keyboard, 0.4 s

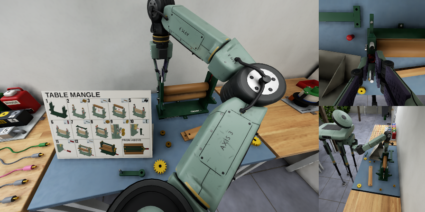R 7 260 487, 1 100 1, 98 -1 18, 13. Base. Camera 514, 0 68 73, 100 0 0

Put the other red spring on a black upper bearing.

> r5 z15
